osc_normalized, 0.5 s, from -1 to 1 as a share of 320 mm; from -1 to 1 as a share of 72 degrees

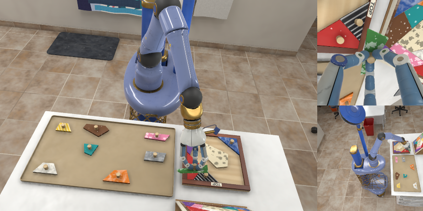R 568 218 1013, 48 19 -86, 87 -22 44, 8, tips 0 -10 145, 11 6 146, -11 6 146. Base. Camera 1047 68 1788, -70 0 -72, -8 99 7

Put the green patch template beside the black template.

[-0.015, 0.398, -0.070, -0.109, 0.264, 0.041, 1.00, 0.000, 0.000, 0.000, 0.000, 0.000, 0.000, 0.000, 0.000, 0.000, 0.000, 0.000, 0.000]
